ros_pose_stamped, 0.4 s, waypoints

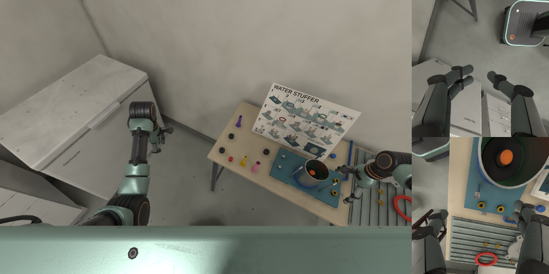R 334 -592 941, 0 0 -100, 97 -25 0, 119, tips 0 -69 146, 12 67 147, -12 67 147. L 498 210 992, 0 0 -100, -100 1 0, 24, tips 0 21 145, 12 -20 146, -12 -20 147. Base. Head 0 57. Camera 122 -2 1654, 54 0 -84, 0 -100 0
right_pose: {position: {x: 0.3339, y: -0.5923, z: 0.9410}, orientation: {x: 0.790, y: 0.614, z: 0.000, w: 0.001}}
right_gripper: {position: 0.1187}
right_thumb: {thumb_x: 0.0000, thumb_y: -0.0687, thumb_z: 0.1456}
right_index: {index_x: 0.0115, index_y: 0.0671, index_z: 0.1468}
right_middle: {middle_x: -0.0115, middle_y: 0.0670, middle_z: 0.1470}
left_pose: {position: {x: 0.4977, y: 0.2098, z: 0.9918}, orientation: {x: 0.705, y: -0.709, z: 0.001, w: 0.001}}
left_gripper: {position: 0.0241}
left_thumb: {thumb_x: 0.0000, thumb_y: 0.0210, thumb_z: 0.1455}
left_index: {index_x: 0.0115, index_y: -0.0203, index_z: 0.1463}
left_middle: {middle_x: -0.0115, middle_y: -0.0200, middle_z: 0.1469}
base: {forward: 0.0000, left: 0.0000, turn_left: 0.000}
head: {pan: 0.001, tilt: 1.001}

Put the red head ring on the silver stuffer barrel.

right_pose: {position: {x: 0.2980, y: -0.6266, z: 0.9133}, orientation: {x: 0.844, y: 0.536, z: -0.001, w: 0.001}}
right_gripper: {position: 0.1185}
right_thumb: {thumb_x: 0.0000, thumb_y: -0.0686, thumb_z: 0.1457}
right_index: {index_x: 0.0115, index_y: 0.0676, index_z: 0.1468}
right_middle: {middle_x: -0.0115, middle_y: 0.0665, middle_z: 0.1471}
left_pose: {position: {x: 0.4979, y: 0.2101, z: 0.9918}, orientation: {x: 0.705, y: -0.709, z: 0.001, w: 0.001}}
left_gripper: {position: 0.0243}
left_thumb: {thumb_x: 0.0000, thumb_y: 0.0205, thumb_z: 0.1455}
left_index: {index_x: 0.0115, index_y: -0.0202, index_z: 0.1463}
left_middle: {middle_x: -0.0115, middle_y: -0.0199, middle_z: 0.1470}
base: {forward: 0.0001, left: -0.0001, turn_left: 0.000}
